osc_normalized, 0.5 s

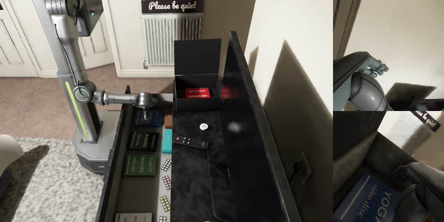R 425 -274 766, -1 -1 -100, 4 100 -1, 114, tips 18 -26 139, 25 137 140, 5 138 141, -15 138 136, -33 136 113. L 702 63 1726, 2 -89 -45, -100 -1 -3, 114, tips 18 13 147, 25 -124 148, 5 -125 149, -15 -125 145, -33 -123 122. Camera 622 -1408 1898, -5 71 -70, 100 4 -3

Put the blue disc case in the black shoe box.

[0.003, 0.000, -0.013, 0.000, 0.000, 0.000, -1.00, 0.000, 0.000, 0.000, 0.000, 0.000, 0.000, 0.000, 0.000, 0.000, 0.000, 0.000, 0.000, 0.000, 0.000, 0.000, 0.000, 0.001, 0.000, 0.000, 0.000, 0.000, -1.00, 0.000, 0.000, 0.000, 0.000, 0.000, 0.000, 0.000, 0.000, 0.000, 0.000, 0.000, 0.000, 0.000, 0.000, 0.000]
